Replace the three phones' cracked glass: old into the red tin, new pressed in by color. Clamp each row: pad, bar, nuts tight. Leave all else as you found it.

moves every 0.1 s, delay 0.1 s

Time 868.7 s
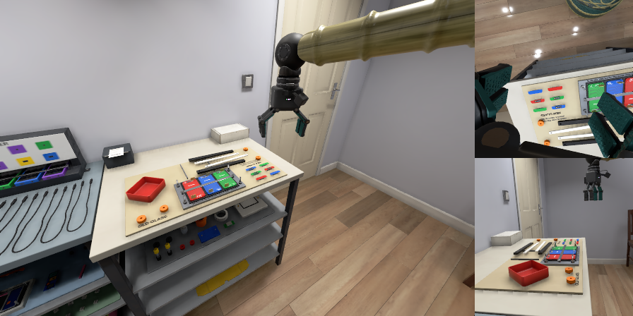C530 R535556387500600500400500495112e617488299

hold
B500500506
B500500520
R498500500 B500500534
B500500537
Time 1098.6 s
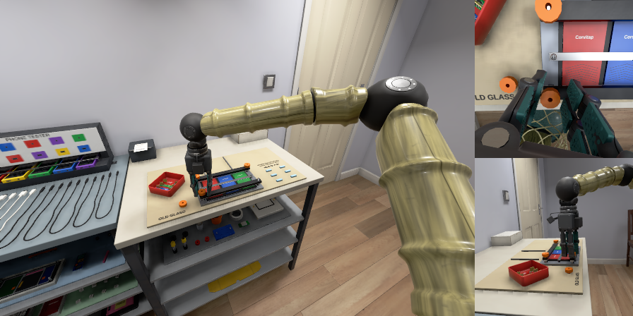C530 R468604377500600500600500509033e582524349

R496500506
R494499497
R496499488
R499500482
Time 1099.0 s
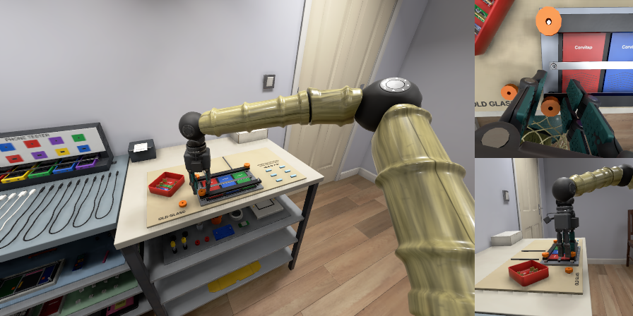C530 R466604379500600500600500509032e580525350

R501500479
R501500479e505497497
R502500482e505499498
R502499486
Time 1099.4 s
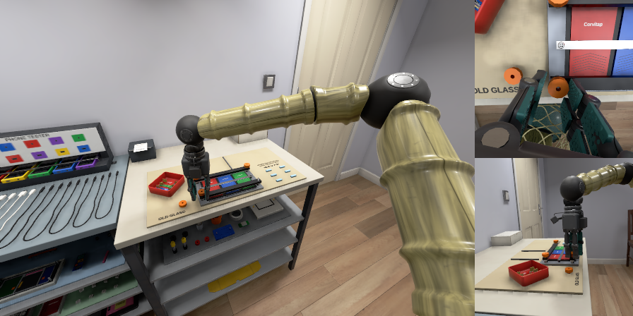C530 R467604371500600501600500509033e582523348

R503499494
R505500502
R504501511
R500500517
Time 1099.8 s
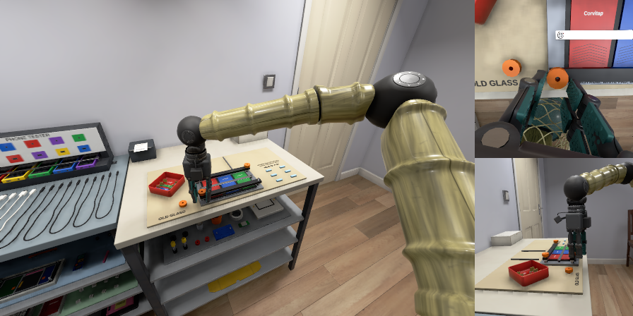C530 R468604369500600501600500509033e583522348

R498500521
R499500521e496507505
R499500518
R498499514
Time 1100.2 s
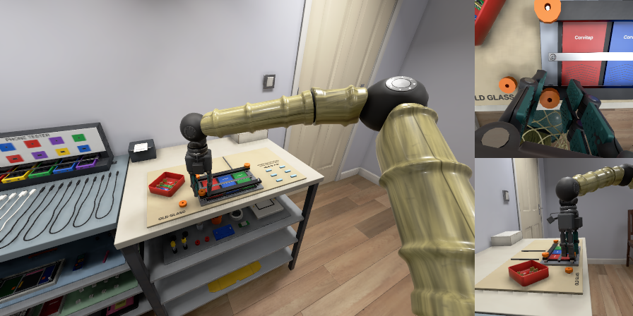C530 R468604377500600500600500509033e582524349

R496499506
R494500497
R496500489
R500500483
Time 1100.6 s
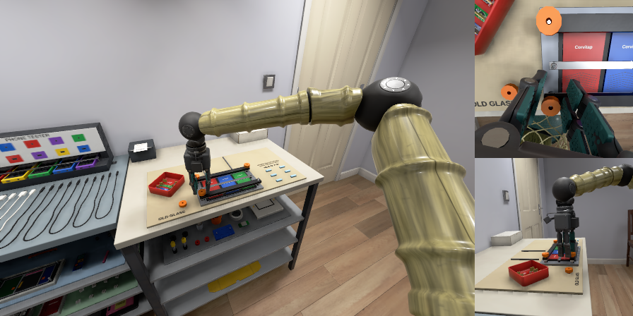C530 R466604379500600500600500509033e580525350

R501500479e505497497
R501499479
R502500482
R502499486
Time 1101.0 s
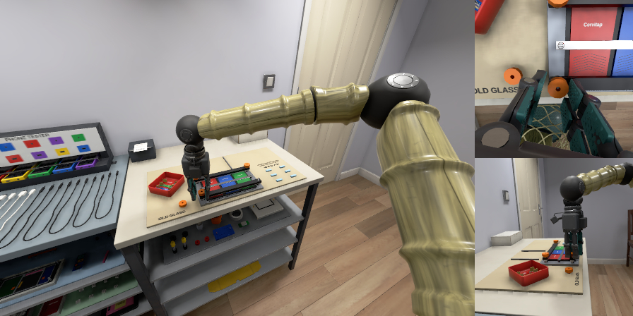C530 R467604371500600501600500509033e582523348

R503499494
R505500502
R504500511
R500500517e499507504
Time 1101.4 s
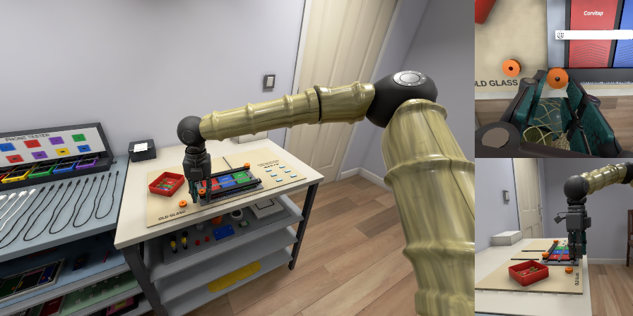C530 R468604369500600500600500509033e583522348

R498500521
R499500522
R498500517
R499500514
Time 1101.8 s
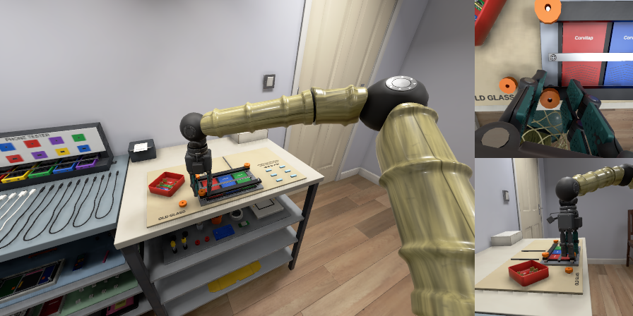C530 R468604378500600500600500509033e582524349

R500500509
hold
hold
hold
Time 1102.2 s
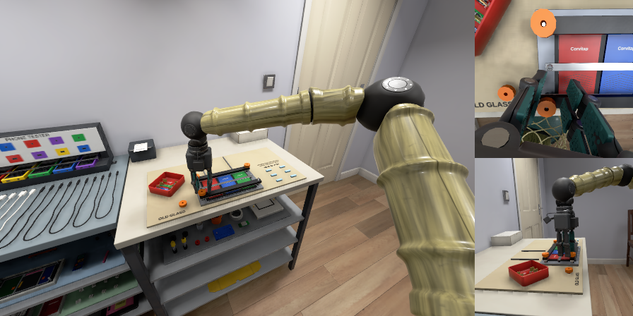C530 R467604381500600500600500509033e581525350

hold
R496500498
R494500495
R496500488e499500500
R500499482e503499499
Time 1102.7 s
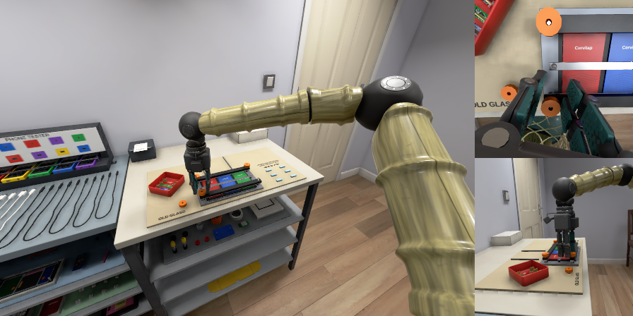C530 R466604379500600500600500509033e580524350

R501499479
R501500479
R502500482
R502500486
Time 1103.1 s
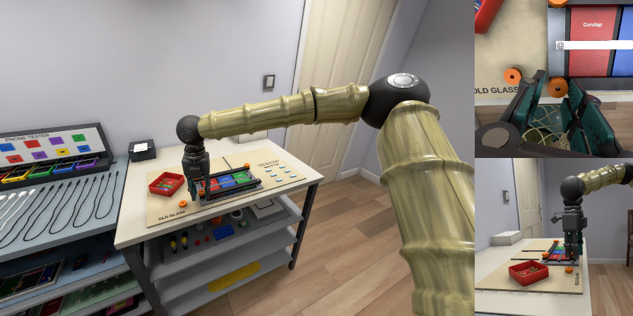C530 R467604371500600501600500509033e582523349

R504500494
R506500502
R503500511
R499500518e498507504
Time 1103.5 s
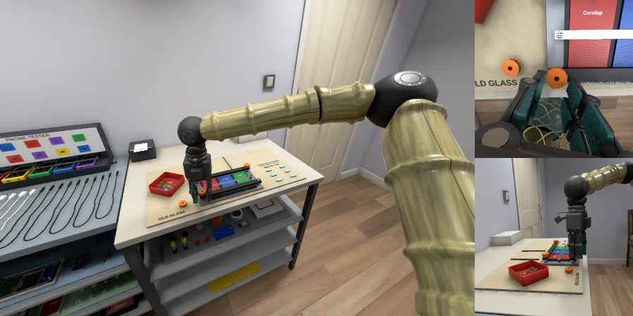C530 R468604369500600500600500509033e583522348

R499500521e497508505
R499500521
R498499518
R498499514
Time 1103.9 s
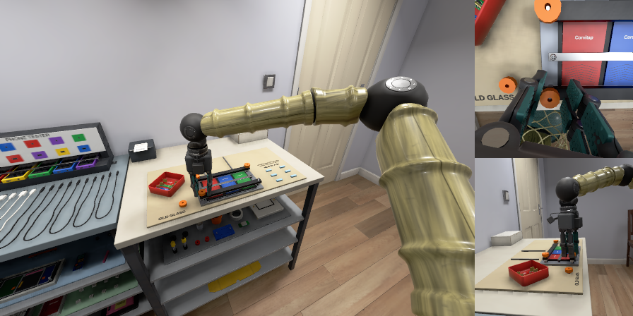C530 R468604378500600500600500509033e582525349

R496499506
R494500498
R496500489
R500500482e503498498
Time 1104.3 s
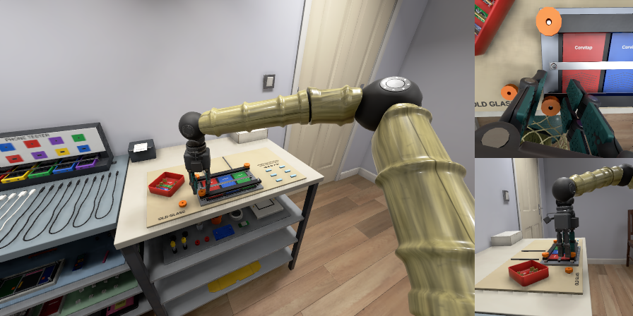C530 R466604379500600500600500509033e580525350

R502500479
R501500479
R501499482
R502499487
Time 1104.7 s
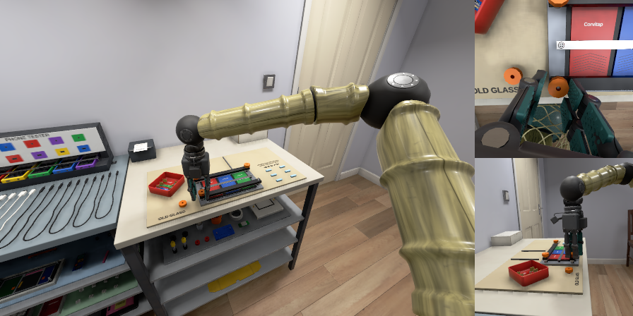C530 R467604371500600501600500509033e582523348

R501499499
R501500511
R501501515e500507504
R500500513500499500505
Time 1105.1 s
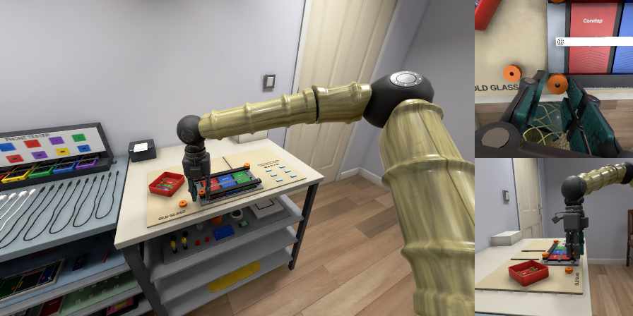C530 R467604372500600500600500509032e582522348

R499499507500492500500
R499499502500484500500
R500500500500475500500e503511505
R500500500500468500500
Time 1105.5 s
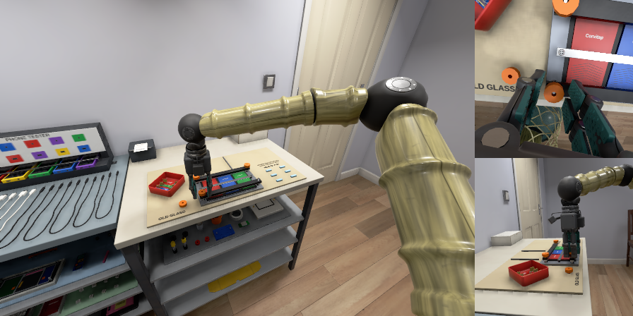C530 R467604374500600500597500526037e582525349

R500500500500471500500
R499500499500480500500e502509504
R499500499500489500500
hold
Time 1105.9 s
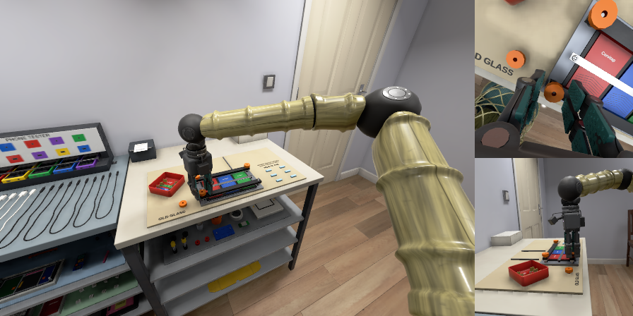C530 R467604374500600500580500559037e584530352

hold
hold
R505500493500500500495
R510500488
R510499490
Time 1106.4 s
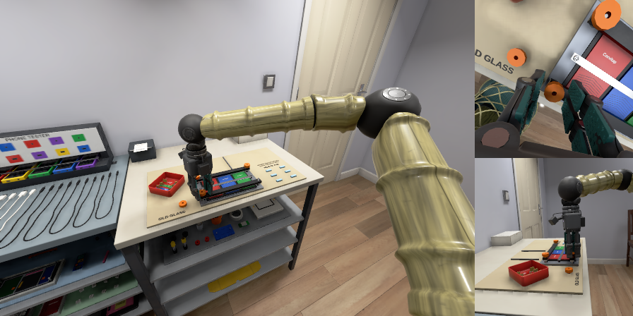C530 R468604373500600500579500561035e585530351

R506500497
R498501506
R492501513
R488500517e486505506
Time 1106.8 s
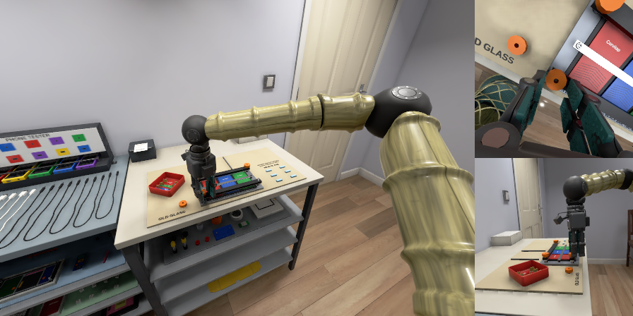C530 R470604372500600500579500561033e587529351

R487500517e485505506
R489500514e487502504
R492500510e490502503
R499500500e499500500
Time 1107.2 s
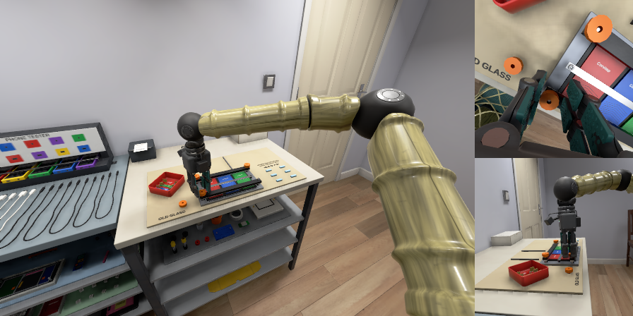C530 R465604378500600500579500561033e581531353

R505500490e506498498
R507499487
R506500489
R504501494
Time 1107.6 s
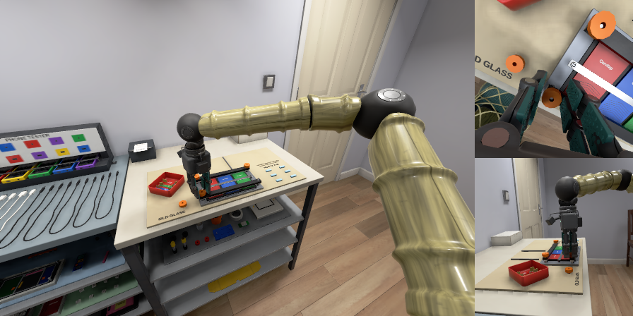C530 R466604376500600500579500561032e582530352

hold
R500499500
hold
R499499500500502500485
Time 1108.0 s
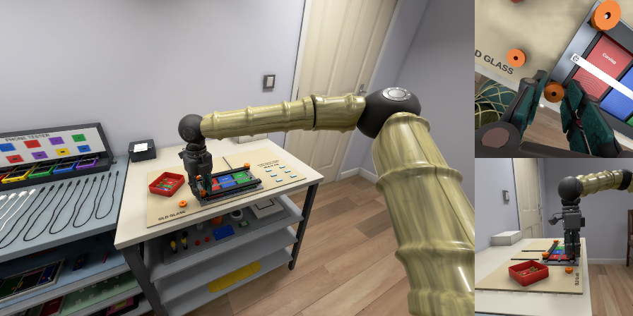C530 R467604374500600500579500561032e584530352

R499500500500508500500
R500500500500515499500
R500500500500524500500e497493497
R500500500500532500500
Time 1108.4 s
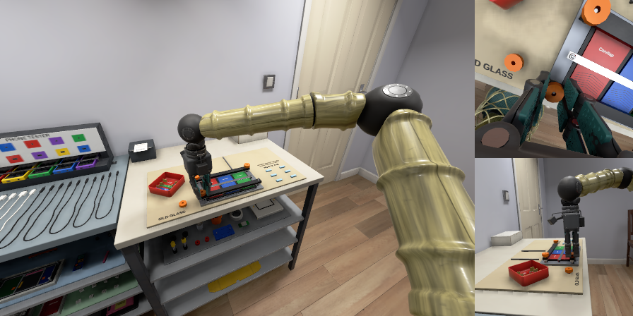C530 R467604374501600500588499547023e583528351

R500500500500535500491e496487494
R500500500500535500500
R500500500500535500500e495486494
R500500500500535499500
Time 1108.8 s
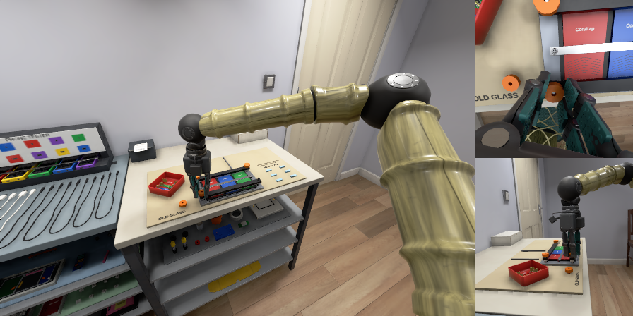C530 R467604374500600500600500497023e582523349

R500500500500536499500e494486493
R500500500500536499500
R500500500500535499500
R500500500500533499500e493485492
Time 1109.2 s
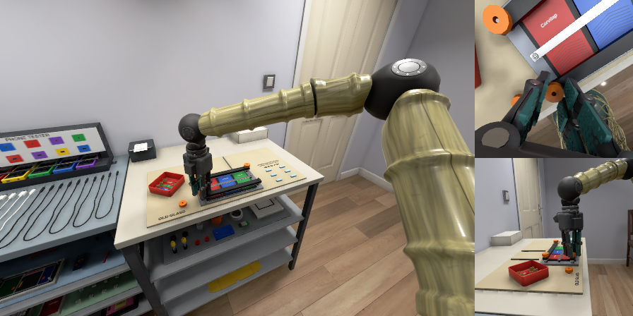C530 R467604374500600500584500445023e580517345

R500500500500525499500
R500500500500516499500
R500500500500513499500
R500500500500512500500
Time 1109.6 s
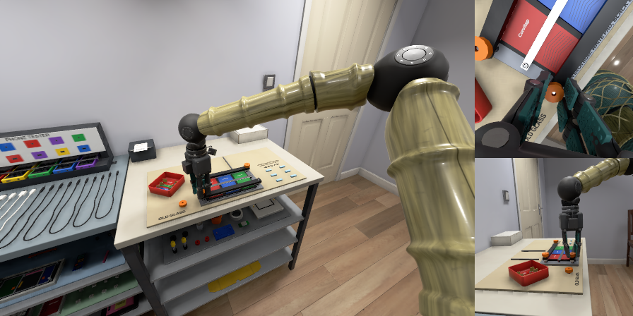C530 R467604374500600500561500421023e577511343

R500500500500511500500
R500500500500513500500e497496498
R500500500500522499500
R500500500500530499500e491486492
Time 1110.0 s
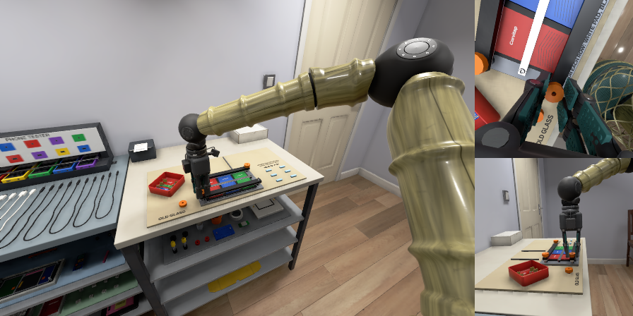C530 R467604374500600500543500410023e576509341

R500500500500534500500
R500500500500535500500
R500500500500536499500e487483488
R500501500500536499500
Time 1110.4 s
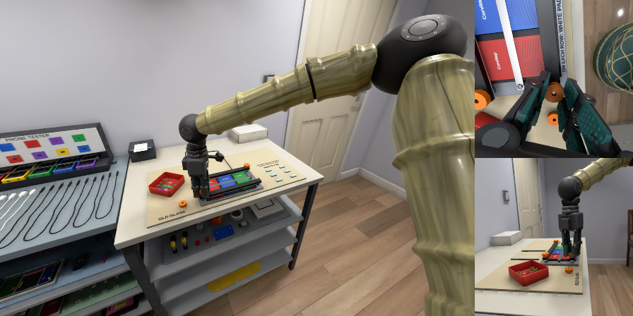C530 R467604374499600500493500400023e572502337

R500501500500535499500
R500501500500533499500e486484487
R500501500501525499500
R500500500500492500500
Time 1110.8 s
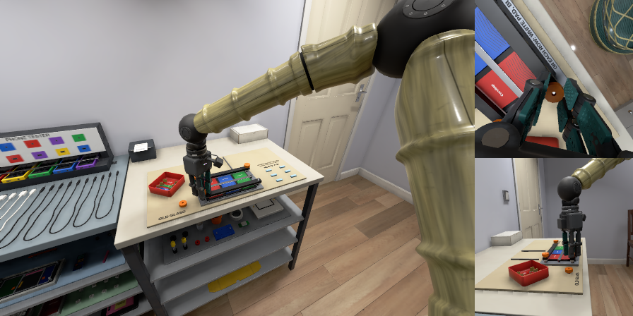C530 R467604374500600500446500416023e566495331

hold
hold
hold
hold
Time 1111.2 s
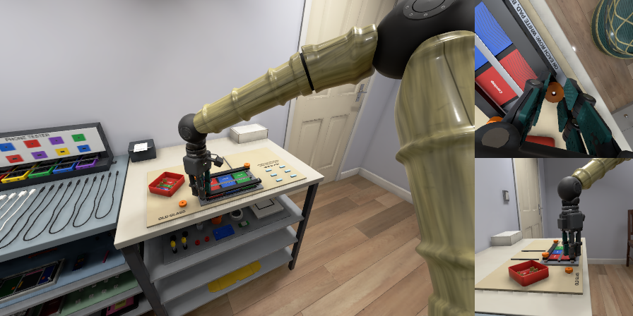C530 R467604374500600500455500411023e567495332

hold
hold
R500500500500499500511
hold
hold
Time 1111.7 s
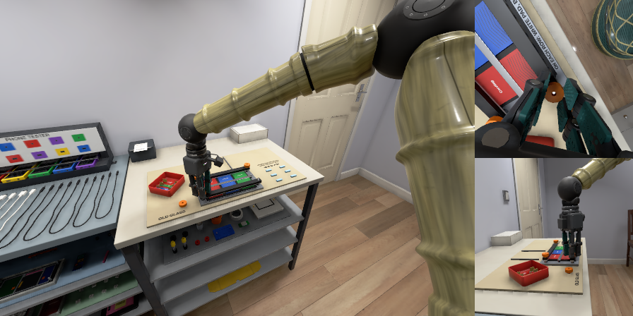C530 R467604374500600500456500410023e567495331

hold
hold
hold
hold
hold
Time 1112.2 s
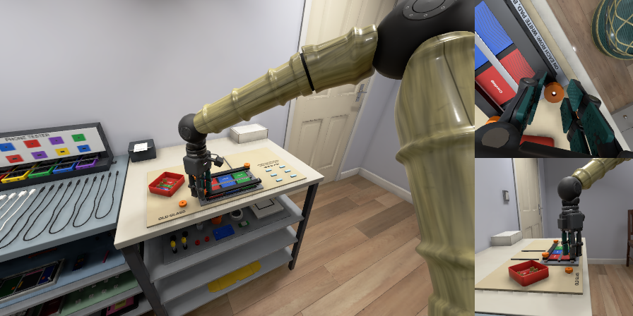C530 R467604374500600500456500410034e567495332

hold
R499495500500499500500
R498489500500497500506
R495488498500487500500
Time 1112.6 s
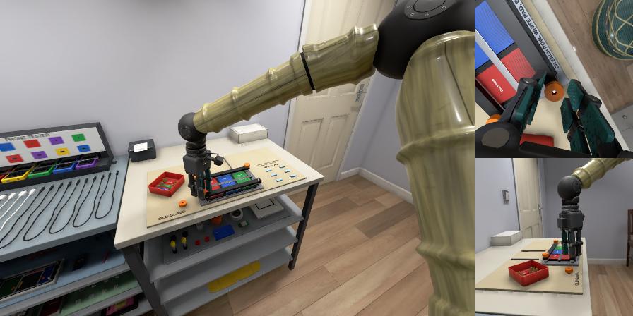C530 R467603374500600500457500410034e567495331

R491492496500475500500
R487497496500465500500e504517515
R485499496500459500500e503522519
R485500496500457500500e501522518
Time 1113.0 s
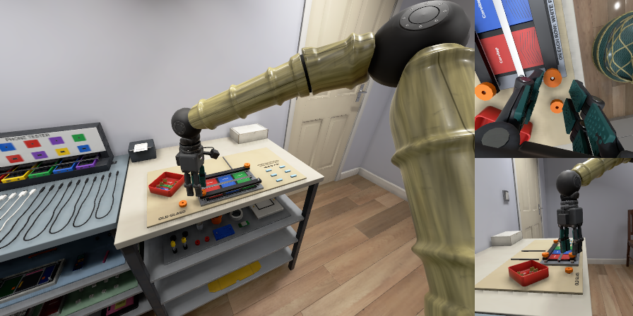C530 R463600373500600500497500400040e568499334

R484500495500457500500e499521517
R484500494499457500500e497520516
R485500494499458500500e496520515
R485501495500460501500e496519513
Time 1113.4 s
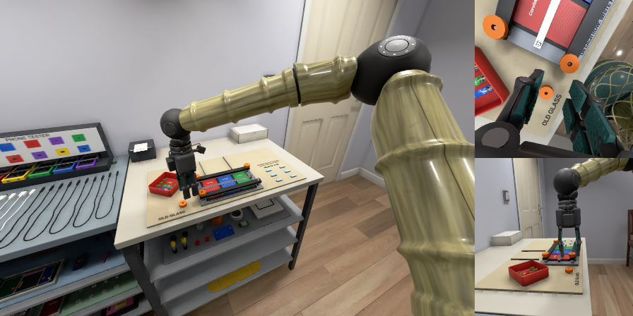C530 R456600371500600499559499419040e568508342

R486501496500464501500e495517512
R490506497500472500500e495515511
R493513498500480500500e496514509
R496514499500489500500
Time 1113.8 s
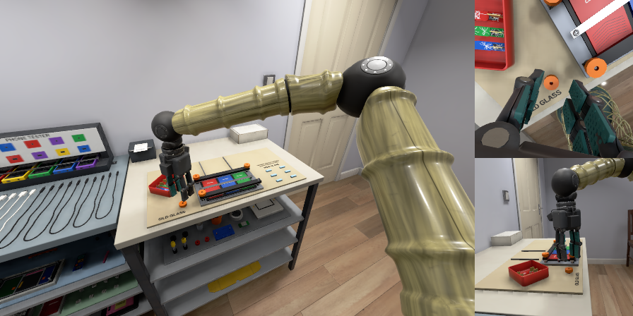C530 R451602369500600500590499456040e565516347

R499511499
R500506499
hold
hold
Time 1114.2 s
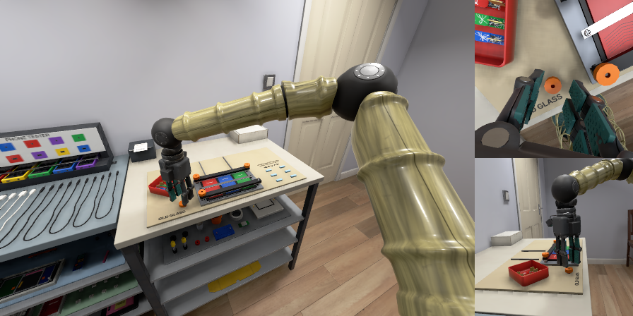C530 R450606369501600500592499462040e564518349

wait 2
R499506500
R499513500
R499515500500499500500
R500511500
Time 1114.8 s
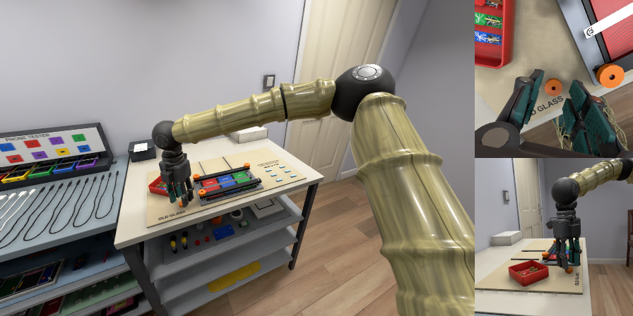C530 R450608369500600500592499462040e564519350

R500506499
hold
hold
R500500500500500500482
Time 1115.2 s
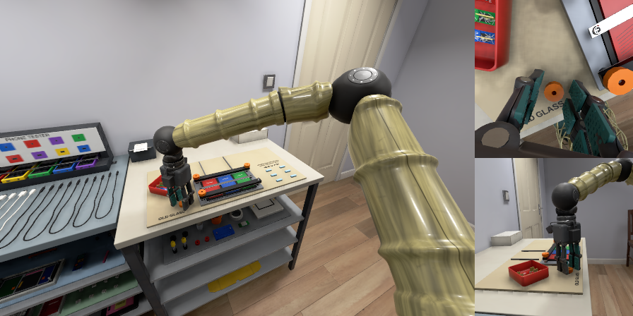C530 R450612369500600500593500462040e563520350

hold
hold
hold
R500500500500500500496
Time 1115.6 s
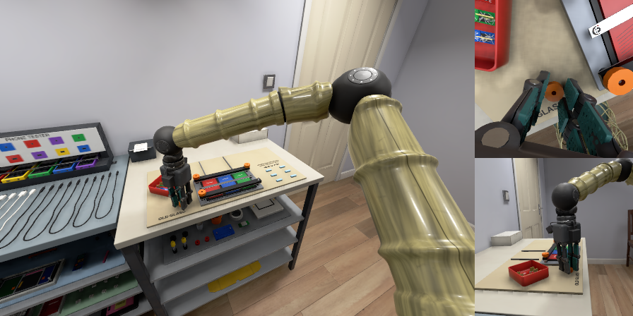C530 R450612369500600500593500462024e563520350

hold
hold
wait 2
R500493500e503500500
R500484500e504496498
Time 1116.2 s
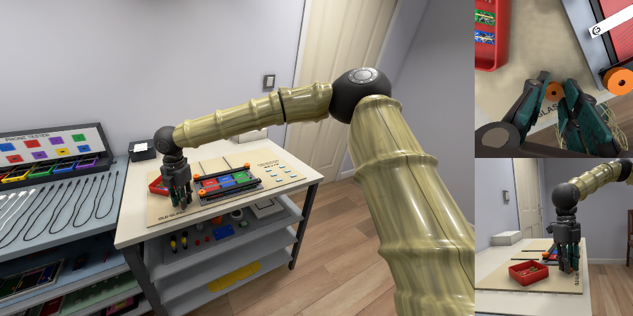C530 R450612369500600500593500462024e563520350

R503470501500499500500e508489493
R510461503500497500500e514487491
R529470511500491500500e532496493
R548487520500484500500e547507496
